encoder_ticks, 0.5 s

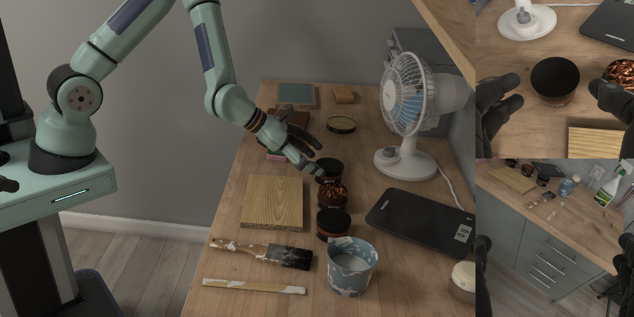R joints -3 2 1 141 74 38 -75, 473 -35 235, 42 78 -46, 90 -31 30, 152, tips 0 -92 177, 15 90 178, -15 90 178. L joints 86 26 53 129 54 -61 55, 478 682 64, 47 67 -58, 82 -57 0, 84, tips 0 54 177, 15 -52 178, -15 -52 178. Torso joints 523. Camera 1181 -50 670, -70 49 -52, 57 82 0
2011,2067,2063,3651,2895,2480,1198,152,0,-92,177,15,90,178,-15,90,178,3024,2343,2651,3518,2667,1359,2669,84,0,54,177,15,-52,178,-15,-52,178,523

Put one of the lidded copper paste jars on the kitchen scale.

2011,2068,2063,3651,2895,2480,1199,152,0,-92,177,15,90,178,-15,90,178,3001,2411,2619,3466,2636,1346,2656,84,0,54,177,15,-52,178,-15,-52,178,523
